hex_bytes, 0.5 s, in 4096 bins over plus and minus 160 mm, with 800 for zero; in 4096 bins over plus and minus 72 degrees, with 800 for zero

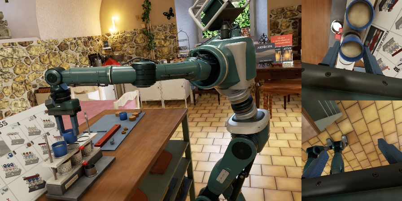R 265 359 1654, 0 100 0, 56 0 83, 110. L -341 296 852, 0 100 0, -95 0 32, 50. Base. Camera 1341, -3 25 97, 99 13 0

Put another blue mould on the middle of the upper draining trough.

8008008008008008000007FA8028E87F77F68029F3800800800
